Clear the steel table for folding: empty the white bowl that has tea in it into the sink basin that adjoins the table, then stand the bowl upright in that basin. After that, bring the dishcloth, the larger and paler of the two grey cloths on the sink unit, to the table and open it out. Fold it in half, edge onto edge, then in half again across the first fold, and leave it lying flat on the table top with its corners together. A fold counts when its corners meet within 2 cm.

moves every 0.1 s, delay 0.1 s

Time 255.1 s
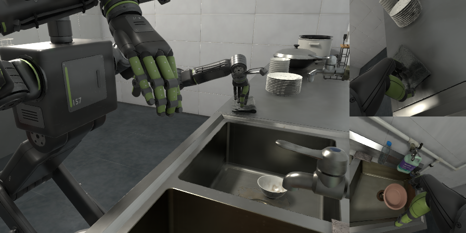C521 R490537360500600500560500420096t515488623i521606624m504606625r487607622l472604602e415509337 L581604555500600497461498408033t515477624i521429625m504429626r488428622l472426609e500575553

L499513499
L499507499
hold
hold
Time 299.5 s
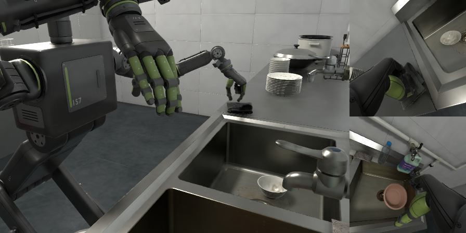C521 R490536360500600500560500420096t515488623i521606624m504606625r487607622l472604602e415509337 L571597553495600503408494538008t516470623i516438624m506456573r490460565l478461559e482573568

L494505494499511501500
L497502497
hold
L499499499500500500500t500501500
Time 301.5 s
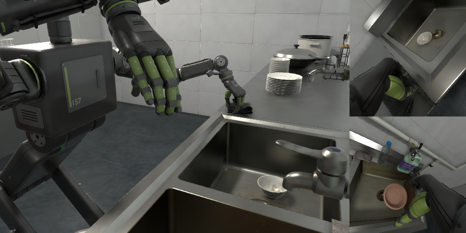C521 R490536360500600500560500420096t515488623i521606624m504606625r487607622l472604602e415509337 L569609551496600505429493571010t515471624i515437625m507456574r490460566l478461559e484575566

Lt501499501i500500501
L498502501500502501500t500495500i500504500
L496502502500506500500t500494500
L495502502499507500500t501487496i502513496m500500499r500500499
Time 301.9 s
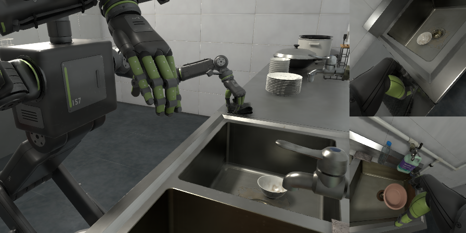C521 R490536360500600500560500420096t515488623i521606624m504606625r487607622l472604602e415509337 L569609551496600505430493571008t515470625i515437626m507456574r490460566l478461559e484575566

L495502502499506500500t503473489i505526488m500500497r500500497l501500497
L497501501500504500500t504468485i506531484
Lt503475489i505524488m500500497r500500497
Lt503477490i505523489m500500497r500500497l501499498
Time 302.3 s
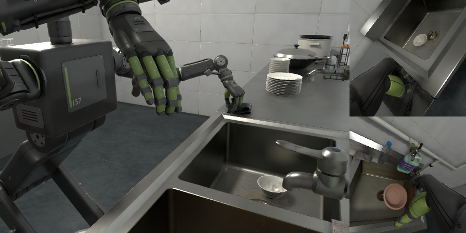C521 R490536360500600500560500420096t515488623i521606624m504606625r487607622l472604602e415509337 L568609552497600505437494577000t515462623i516445624m507456572r490460563l479461557e484575566

Lt502479491i504521490m500500497l501499498
L499501500t502483493i503517493m500500497r500500497l500500498
Lt501487495i502514495m500500497r500500497l500500498
Lt501491497i502509497m500500497l500500498
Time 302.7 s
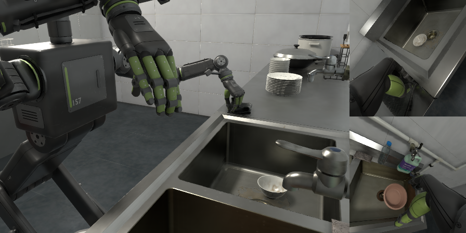C521 R490536360500600500560500420096t515488623i521606624m504606625r487607622l472604602e415509337 L568609552497600505437494577000t515462623i516445624m507456568r490460561l479460555e484575566

L498496499t500494498i501506498m500500497r500499497l500499498
L498490499t501496499i501504499m500500497l500499498
L500485499t500497500i500503500m500499498r500498499l500499499e502491503
L502481499500499500500t500498500i500502500m500500501r499498501l500500501e503489503
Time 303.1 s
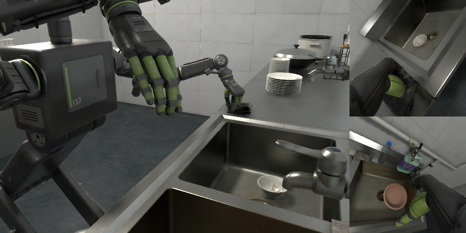C521 R490536360500600500560500420096t515488623i521606624m504606625r487607622l472604602e415509337 L567608552496600505437494577000t515463623i516445625m507456565r490459557l478459552e484574566

L509480500499496499500t500499500i500501500m500500503r500499502l500500502e507488501
L519481502499492499500t500498500m500501504r500500503l501501503e514484499
L528481504499489499500m500500504r500501503l501501503
L533480506499488498500t500498500m500500504r500501503
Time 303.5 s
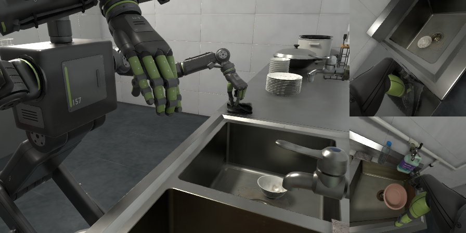C521 R490536360500600500560500420096t515488623i521606624m504606625r487607622l472604602e415509337 L572600552497600504432495573000t515463624i516444625m507456567r490458559l478459554e487569567

L535480507498488497500r500501503l500501502
L534481506498488497500m499500502l500500502
L528483504499490498500m499500502r500500502
L521486503500492498500
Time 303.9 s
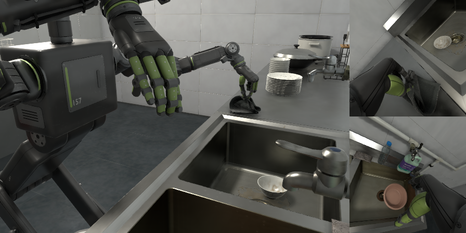C521 R490536360500600500560500420096t515488623i521606624m504606625r487607622l472604602e415509337 L587593555499600500420499560000t515463624i516445625m507456571r490459563l479461557e498562561

L512491501
Lr500500501l500500501
hold
L499498500
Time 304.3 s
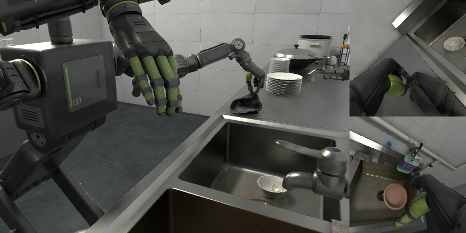C521 R490537360500600500560500420096t515488623i521606624m504606625r487607622l472604602e415509337 L593589556500600500416500554000t515462624i516445625m506456572r490459564l479460558e504560557

Lm500500501
L499498499500499500500
hold
L497499499
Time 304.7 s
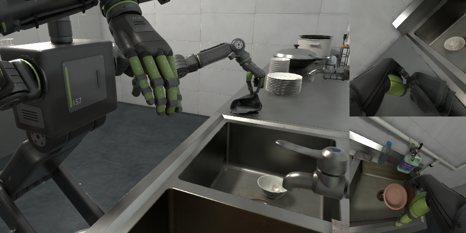C521 R490536360500600500560500420096t515488623i521606624m504606625r487607622l472604602e415509337 L593589556500600500416500554000t515462624i516445625m506456573r490459564l478460558e504560557

L493502497500501499500
L487506494500502500500
L482508491500502500500
L480510489500503500500
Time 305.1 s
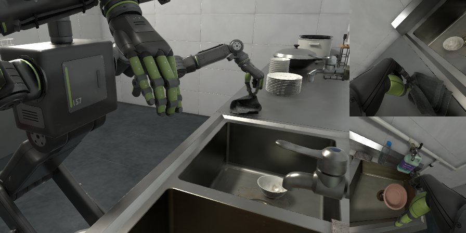C521 R490537360500600501560500420096t515488623i521606624m504606625r487607622l472604602e415509337 L591591555500600500416500555000t515462624i516445625m506456573r490459564l478460558e501562559

L480510489499503500500
L482511490499503500500
L484512491
L486513491500502501500
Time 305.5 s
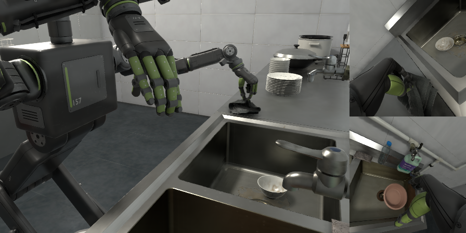C521 R490536360500600501560500420096t515488623i521606624m504606625r487607622l472604602e415509337 L584595551501600500418500558000t515462624i516445625m506456573r490459564l478460558e492564566

L488511492500502501500
L490509494500502500500
L493506496
hold
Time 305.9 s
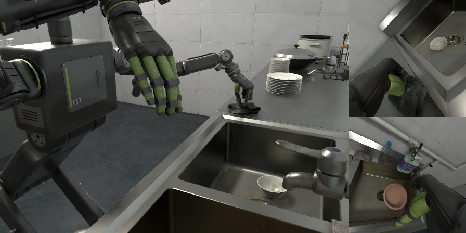C521 R490537360500600500560500420096t515488623i521606624m504606625r487607622l472604602e415509337 L578601547500600500420500560000t515462624i516445625m506456573r490459564l478460558e488568567

hold
hold
L502502499500496500500
L504507498500492500500
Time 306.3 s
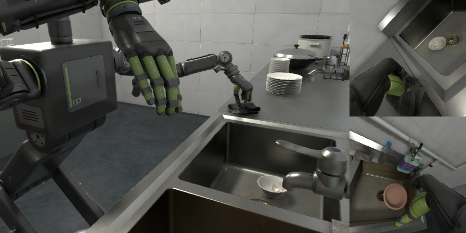C521 R490537360500600500560500420096t515488623i521606624m504606625r487607622l472604602e415509337 L578602547500600500420500561000t515462624i516445625m506456573r490459564l478460558e487569567

L505509497500491500500
L505508497500492500500
L503503498500495499500
L500500499500498499500
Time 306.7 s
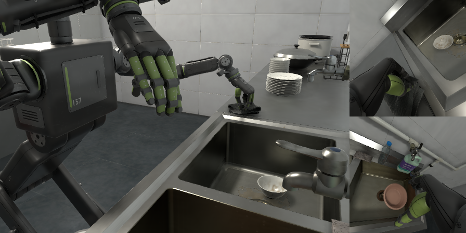C521 R490536360500600500560500420096t515488623i521606624m504606625r487607622l472604602e415509337 L580605546500600500415500552000t515462624i516445625m506456573r490459564l478460558e487570566

hold
hold
Lt501500500
Lt500503500i499497500r500500501
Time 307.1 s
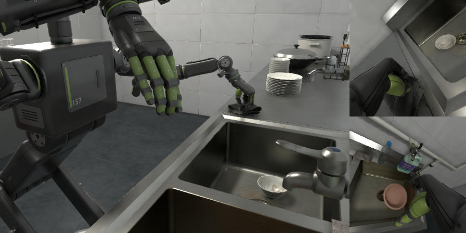C521 R490536360500600500560500420096t515488623i521606624m504606625r487607622l472604602e415509337 L580606546500600500413500549000t515462624i516445625m506456573r490459564l478460558e487571566

Lt500509500i499491500m500500501l501501501
Lt501512500i499487500
Lt500512500i499488500r500500501
Lt500510500
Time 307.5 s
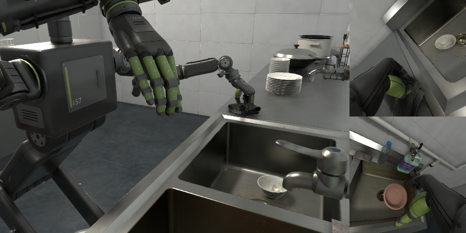C521 R490537360500600500560500420096t515488623i521606624m504606625r487607622l472604602e415509337 L580606546500600500413500549007t515469624i516438625m506456574r490459565l479461559e487571566

Lt500507500
hold
hold
hold
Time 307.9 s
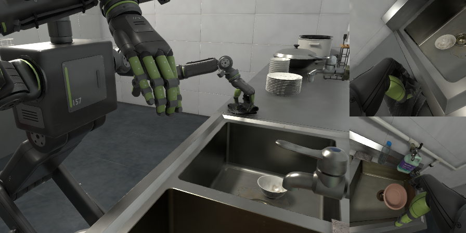C521 R490537360500600500560500420096t515488623i521606624m504606625r487607622l472604602e415509337 L580606546500600500413500549019t515478624i515431625m506456574r490459566l479461559e487571566

Lt500495499i500503499
Lt501488498i501510498m500500498r500500498l500499498
Lt501481496i502516496m500500497r500500497l500500497
Lt502480495i503517495m500500497
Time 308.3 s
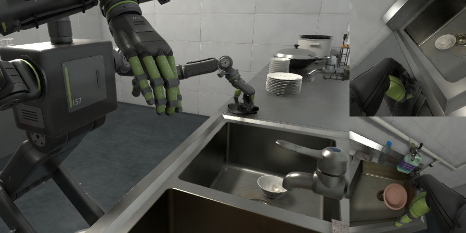C521 R490536360500600500560500420096t515488623i521606624m504606625r487607622l472604602e415509337 L580606546500600500413500549015t515475624i516434624m506456574r490459566l479461559e487571566

Lt501489497i501509497m500500497r500500497l501500497
Lt500499501i500500501m500500497r500500497
Lt500502502i499498502m500500497l501499498
Lt500503502i499497502m500500497r500500497l500500498
